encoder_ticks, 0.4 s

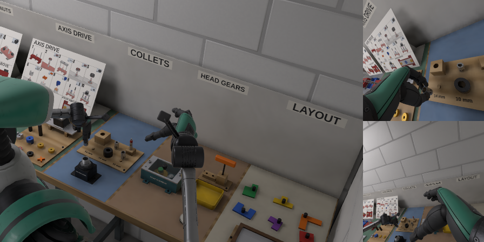R joints 54 57 -33 124 -93 46 -123, 432 -42 483, -4 85 -52, 94 21 27, 96, tips 15 -12 123, 21 106 124, 4 106 125, -13 107 122, -28 104 102. L joints 20 63 -32 93 26 -73 81, 475 486 75, 0 1 -100, -57 -82 -1, 13, tips 15 -33 125, 24 -61 125, 7 -62 126, -10 -41 61, -22 -40 55. Torso joints 392. Base. Camera -178 -760 1148, 57 60 -57, 77 -63 10
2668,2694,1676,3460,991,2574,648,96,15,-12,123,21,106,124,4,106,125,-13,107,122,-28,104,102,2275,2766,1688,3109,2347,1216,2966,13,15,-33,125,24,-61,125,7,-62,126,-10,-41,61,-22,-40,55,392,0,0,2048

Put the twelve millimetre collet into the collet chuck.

2668,2694,1676,3460,991,2574,648,96,15,-12,123,21,106,124,4,106,125,-13,107,122,-28,104,102,2247,2829,1726,3305,2386,1077,3036,0,15,-40,123,23,-60,125,6,-57,124,-10,-42,60,-22,-40,54,392,0,0,2048
